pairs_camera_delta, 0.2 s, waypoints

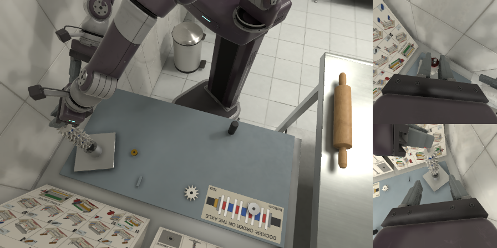R -311 -119 658, -31 89 32, -91 -38 17, 67. L -357 -13 596, -74 35 57, -10 -90 42, 22. Base. Camera 849, 1 -42 -91

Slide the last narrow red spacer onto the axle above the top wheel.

R: position x=+0 y=+0 z=+0 rotation rx=-0.3 ry=+0.1 rz=+0.0 | L: position x=+0 y=+1 z=+2 rotation rx=-0.1 ry=+0.0 rz=+0.0 grip=-3 | base forward=+0 left=+1 turn_left=+0.0
